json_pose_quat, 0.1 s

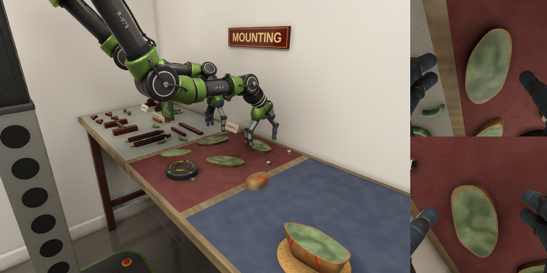R 656 -260 59, 2 -4 -100, -97 25 -3, 92, tips 0 -55 145, 12 54 146, -12 54 147. L 601 -37 70, -4 -5 -100, -12 -99 5, 92, tips 0 55 145, 12 -54 147, -12 -54 147. Base. Camera -94 -930 480, 53 76 -38, 81 -59 -4
{"right": {"position": [0.656, -0.260, 0.059], "rotation": [0.004, 0.612, -0.790, 0.024], "gripper": 0.092, "thumb": [0.000, -0.055, 0.145], "index": [0.012, 0.054, 0.146], "middle": [-0.012, 0.054, 0.147]}, "left": {"position": [0.601, -0.037, 0.070], "rotation": [0.024, 0.998, -0.060, -0.017], "gripper": 0.092, "thumb": [0.000, 0.055, 0.145], "index": [0.012, -0.054, 0.147], "middle": [-0.012, -0.054, 0.147]}, "base": [0.000, 0.000, 0.000]}

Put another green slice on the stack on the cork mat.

{"right": {"position": [0.660, -0.254, 0.060], "rotation": [0.003, 0.616, -0.788, 0.019], "middle": [-0.012, 0.054, 0.146]}, "left": {"gripper": 0.093, "middle": [-0.012, -0.055, 0.147]}}
